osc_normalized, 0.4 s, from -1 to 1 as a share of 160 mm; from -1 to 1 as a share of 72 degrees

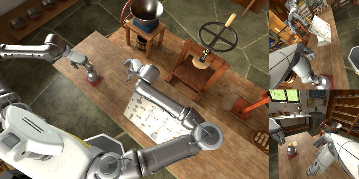R 564 -48 342, -21 45 -87, 90 43 0, 85, tips 10 0 134, 26 102 136, 7 101 135, -11 44 71. L 499 228 269, 0 0 -100, -28 96 0, 70, tips 12 -8 134, 26 -94 135, 6 -94 136, -11 -44 71. Base. Camera 155 -298 1155, 37 18 -91, 44 -90 0

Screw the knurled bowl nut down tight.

done
